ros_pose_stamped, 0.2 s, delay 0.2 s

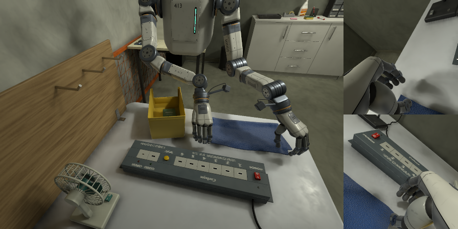R 464 169 760, 13 12 -98, 98 17 15, 34, tips 15 23 124, 21 73 125, 4 73 125, -13 73 122, -28 75 109. L 461 456 762, 14 5 -99, -67 -74 -12, 34, tips 15 -23 124, 21 -71 125, 4 -74 125, -12 -72 122, -27 -74 109. Camera 959 167 1259, -75 -22 -62, -25 97 -3
right_pose: {position: {x: 0.4644, y: 0.1688, z: 0.7603}, orientation: {x: 0.640, y: 0.764, z: 0.087, w: 0.011}}
right_gripper: {position: 0.0345}
right_thumb: {thumb_x: 0.0151, thumb_y: 0.0234, thumb_z: 0.1244}
right_index: {index_x: 0.0209, index_y: 0.0729, index_z: 0.1251}
right_middle: {middle_x: 0.0036, middle_y: 0.0728, middle_z: 0.1252}
right_ring: {ring_x: -0.0126, ring_y: 0.0725, ring_z: 0.1217}
right_little: {little_x: -0.0280, little_y: 0.0747, little_z: 0.1091}
left_pose: {position: {x: 0.4611, y: 0.4556, z: 0.7619}, orientation: {x: -0.930, y: 0.361, z: -0.055, w: 0.046}}
left_gripper: {position: 0.0344}
left_thumb: {thumb_x: 0.0151, thumb_y: -0.0232, thumb_z: 0.1239}
left_index: {index_x: 0.0209, index_y: -0.0711, index_z: 0.1251}
left_middle: {middle_x: 0.0042, middle_y: -0.0742, middle_z: 0.1249}
left_ring: {ring_x: -0.0125, ring_y: -0.0724, ring_z: 0.1218}
left_little: {little_x: -0.0274, little_y: -0.0745, little_z: 0.1093}

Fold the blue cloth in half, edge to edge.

right_pose: {position: {x: 0.4562, y: 0.1669, z: 0.7596}, orientation: {x: 0.651, y: 0.756, z: 0.066, w: -0.008}}
right_gripper: {position: 0.0308}
right_thumb: {thumb_x: 0.0151, thumb_y: 0.0253, thumb_z: 0.1239}
right_index: {index_x: 0.0209, index_y: 0.0706, index_z: 0.1251}
right_middle: {middle_x: 0.0037, middle_y: 0.0709, middle_z: 0.1252}
right_ring: {ring_x: -0.0126, ring_y: 0.0718, ring_z: 0.1217}
right_little: {little_x: -0.0275, little_y: 0.0741, little_z: 0.1091}
left_pose: {position: {x: 0.4570, y: 0.4529, z: 0.7603}, orientation: {x: -0.974, y: 0.227, z: -0.013, w: 0.026}}
left_gripper: {position: 0.0314}
left_thumb: {thumb_x: 0.0152, thumb_y: -0.0240, thumb_z: 0.1236}
left_index: {index_x: 0.0209, index_y: -0.0699, index_z: 0.1255}
left_middle: {middle_x: 0.0042, middle_y: -0.0703, middle_z: 0.1252}
left_ring: {ring_x: -0.0125, ring_y: -0.0711, ring_z: 0.1217}
left_little: {little_x: -0.0274, little_y: -0.0738, little_z: 0.1093}
